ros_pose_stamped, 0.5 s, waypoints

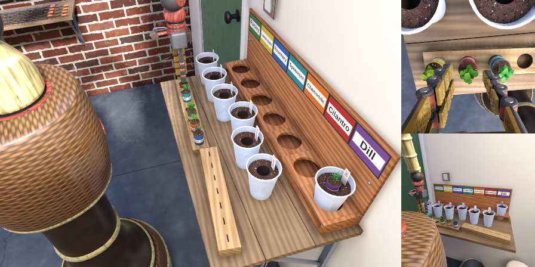R 552 140 109, 0 0 -100, -31 -95 0, 44. Base. Camera 169 -741 722, 32 64 -70, 86 -50 -6
pose: {position: {x: 0.5523, y: 0.1398, z: 0.1087}, orientation: {x: 0.988, y: -0.157, z: 0.000, w: 0.000}}
gripper: {position: 0.0439}
base: {forward: 0.0000, left: 0.0000, turn_left: 0.000}

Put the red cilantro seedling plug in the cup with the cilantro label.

pose: {position: {x: 0.5534, y: 0.1392, z: 0.0709}, orientation: {x: 0.988, y: -0.157, z: 0.001, w: 0.000}}
base: {forward: -0.0001, left: -0.0001, turn_left: 0.000}
